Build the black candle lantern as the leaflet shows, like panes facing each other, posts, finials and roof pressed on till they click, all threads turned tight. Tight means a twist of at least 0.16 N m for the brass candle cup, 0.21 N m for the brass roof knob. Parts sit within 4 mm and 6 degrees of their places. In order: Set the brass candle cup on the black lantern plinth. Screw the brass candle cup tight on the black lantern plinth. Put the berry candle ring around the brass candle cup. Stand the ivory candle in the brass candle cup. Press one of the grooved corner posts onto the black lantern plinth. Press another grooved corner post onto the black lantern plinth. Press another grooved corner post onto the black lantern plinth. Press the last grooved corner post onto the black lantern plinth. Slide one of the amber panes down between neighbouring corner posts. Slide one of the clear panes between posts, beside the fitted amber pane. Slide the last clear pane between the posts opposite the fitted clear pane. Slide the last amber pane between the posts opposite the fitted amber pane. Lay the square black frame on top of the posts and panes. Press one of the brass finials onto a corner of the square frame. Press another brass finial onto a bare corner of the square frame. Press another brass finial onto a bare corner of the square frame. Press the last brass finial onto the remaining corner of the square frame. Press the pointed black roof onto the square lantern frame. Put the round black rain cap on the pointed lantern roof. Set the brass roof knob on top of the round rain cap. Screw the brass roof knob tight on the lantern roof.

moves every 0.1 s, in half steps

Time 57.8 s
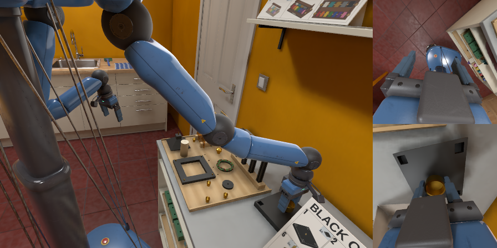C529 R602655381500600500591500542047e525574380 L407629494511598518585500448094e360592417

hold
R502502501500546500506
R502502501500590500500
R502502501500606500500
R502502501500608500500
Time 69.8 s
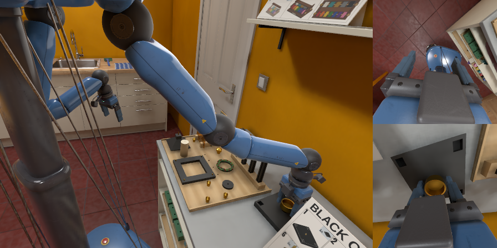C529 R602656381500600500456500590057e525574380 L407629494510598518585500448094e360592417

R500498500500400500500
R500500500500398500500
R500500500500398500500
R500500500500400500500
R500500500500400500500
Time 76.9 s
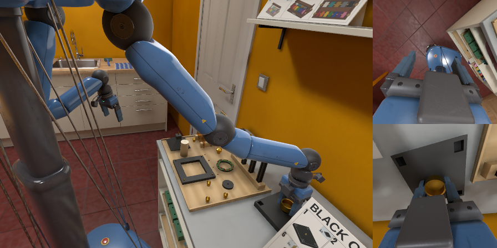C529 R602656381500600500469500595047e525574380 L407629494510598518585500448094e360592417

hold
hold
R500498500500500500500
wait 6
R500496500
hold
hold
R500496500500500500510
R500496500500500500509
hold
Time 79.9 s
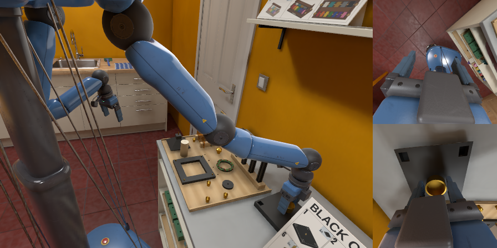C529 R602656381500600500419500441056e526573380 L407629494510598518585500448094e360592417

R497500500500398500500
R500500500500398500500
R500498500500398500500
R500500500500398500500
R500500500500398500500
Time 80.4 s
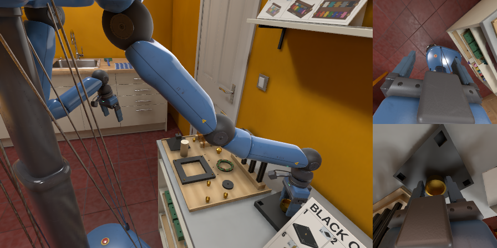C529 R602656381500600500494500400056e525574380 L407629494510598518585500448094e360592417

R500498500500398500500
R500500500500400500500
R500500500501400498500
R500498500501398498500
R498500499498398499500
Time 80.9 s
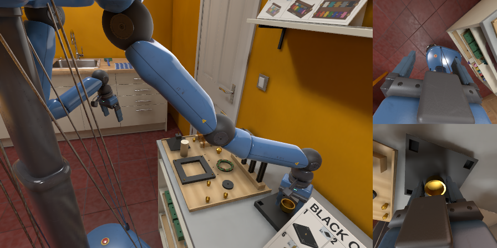C529 R602656381500600501585500447056e525574380 L407629494510598518585500448094e360592417

R500500500498398499500
R500500500500398500500
R500498500500398500500
R500498500500398500500
R500500500500398500500
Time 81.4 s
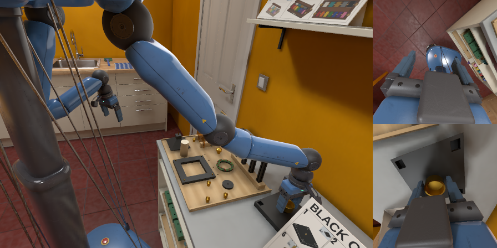C529 R602656381500600500591500541056e525573380 L407629494510598518585500448094e360592417

R500500500500398500500
R500500500501398498500
R500500500501398498500
R498500499500422500500
R500498500500464500500
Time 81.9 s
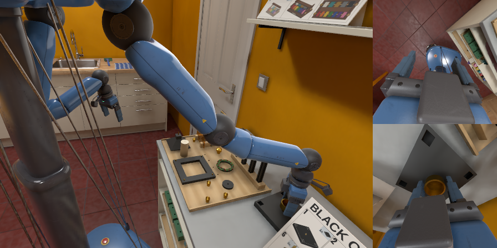C529 R602656381500600501524499597056e526573380 L407629494510598518585500448094e360592417

R500498500
hold
R500500500500500500496
R500500500
hold
hold
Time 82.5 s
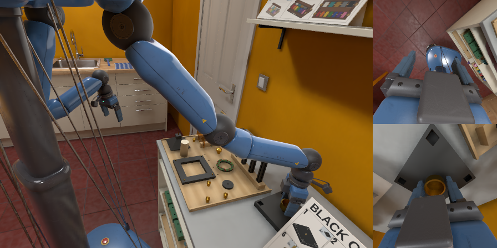C529 R602656381500600501520499598056e525573380 L407629494510598518585500448094e360592417

hold
R500498500500500500496
hold
R500500500500500500496
hold
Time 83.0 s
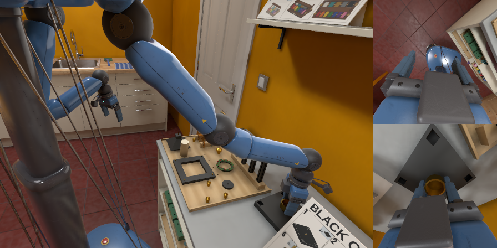C529 R602656381500600501520499598048e526573380 L407629494510598518585500448094e360592417

R499500502500500500496
R499500502500524500500
R500500500500566500500
R500500500500592500500
R500500500500600500500
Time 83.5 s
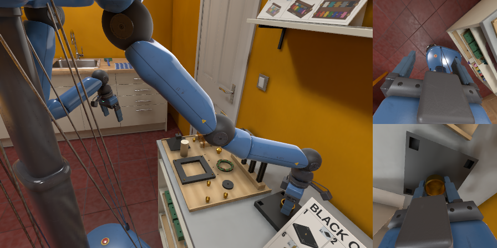C529 R602656381500600501566499575047e525574380 L407629494510598518585500448094e360592417

R499500502500602500500
R499500502500602500500
R500500503502602501500
R500500503502602501500
R502500501500600500500
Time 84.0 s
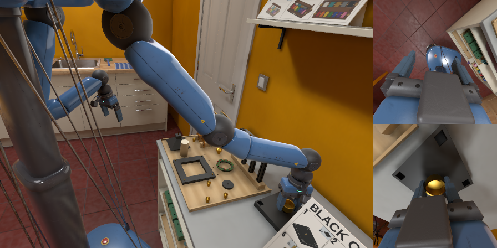C529 R602656381501600500599499487047e525574380 L407629494511598518585500448094e360592417

R502500501499600502500
R502500501502602501500
R500500503502602501500
R502500501502602501500
R502500501502602501500
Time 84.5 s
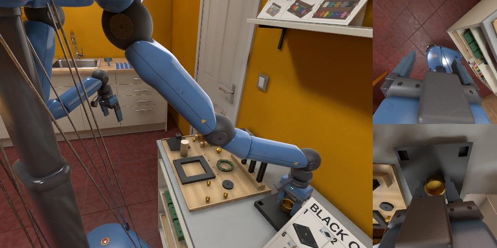C529 R601656381500600500545500411047e525574381 L407629494510598518585500448094e360592417

R502500501502602501500
R502500501500602500500
R502500501501602498500
R502500501501602498500
R502500501500602500500
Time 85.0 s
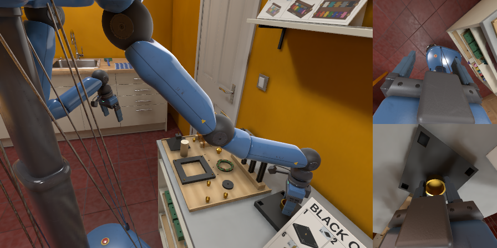C529 R601656381500600500451500413047e525574381 L407629494510598518585500448094e360592417

R502500501500602500500
R502500501500602500500
R502500501500602500500
R502500501500602500500
R502500501500602500500
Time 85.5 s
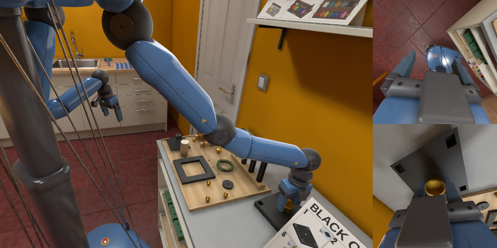C529 R602656381500600500402500482047e525574381 L407629494510598518585500448094e360592417

R500500500500602500500
R500500500500602500500
R500500500500602500500
R500500500500602500500
R500500500500602500500
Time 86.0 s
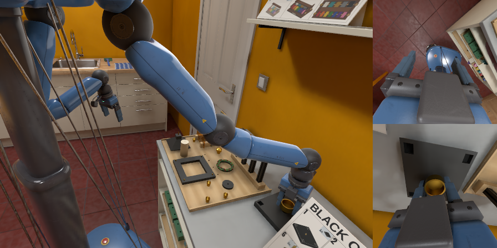C529 R602656381500600500437500578047e525573381 L407629494510598518585500448094e360592417

R500500500500602500500
R500500500500578500500
R500500500500538500500
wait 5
R499502502
hold
hold
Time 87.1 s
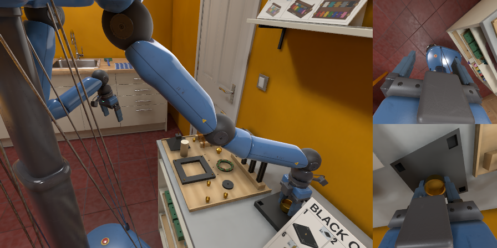C529 R602656381500600500478500598047e525573381 L407629494510598518585500448094e360592417

R500502500500500500510
R500502500500500500509
hold
hold
R500498500500476500500
R500498500500436500500
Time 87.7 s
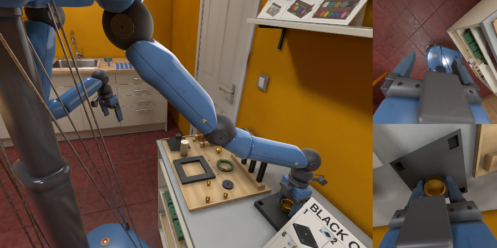C529 R602656381500600500471500596056e526573381 L407629494510598518585500448094e360592417

R500500500500410500500
R500498500500404500500
R500498500500402500500
R500500500500400500500
R500500500501402498500
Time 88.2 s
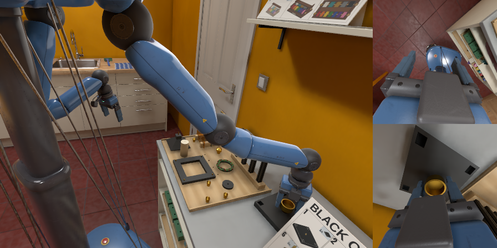C529 R602656381500600500407500536056e526573381 L407629494510598518585500448094e360592417

R500500500501402498500
R498500499500402500500
R498498499500402500500
R500498500500400500500
R500500500500400500500
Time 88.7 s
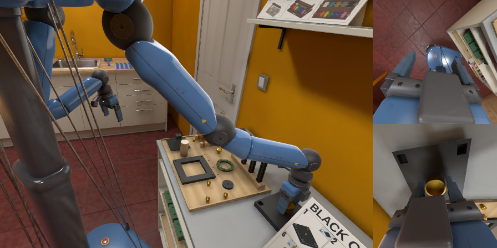C529 R602656381500600501416501446056e525574380 L407629494510598518585500448094e360592417

R500500500500402500500
R500500500500402500500
R500500500498402499500
R500498500498402499500
R499498502500400500500
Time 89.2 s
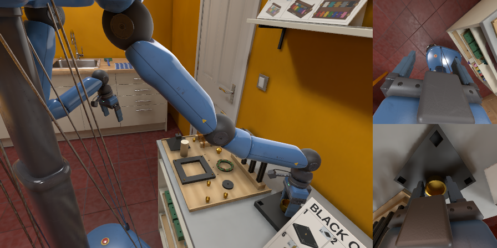C529 R602656381500600500495500400056e525574381 L407629494510598518585500448094e360592417

R500500500500402500500
R500500500500402500500
R500500500500402500500
R500500500500424500500
R498500499500464500500
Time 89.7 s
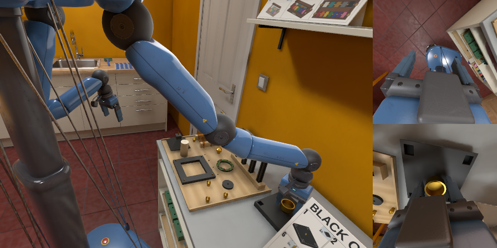C529 R602656381500600500574500432056e526573381 L407629494510598518585500448094e360592417

hold
hold
R500498500500500500496
hold
hold
hold
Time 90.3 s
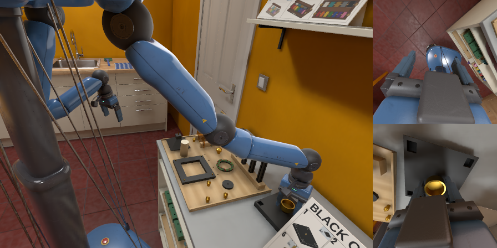C529 R602656381500600500576500435052e526573380 L407629494510598518585500448094e360592417

R500500500500500500496
hold
R500500500500500500496
hold
R500498500500500500496
hold
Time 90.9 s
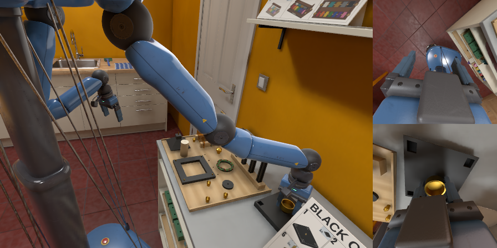C529 R602656381500600500576500435048e526573380 L407629494510598518585500448094e360592417

R500500500500524500500
R500500500500568500500
R500500500500598500500
R500500500500606500500
R500500500500606500500
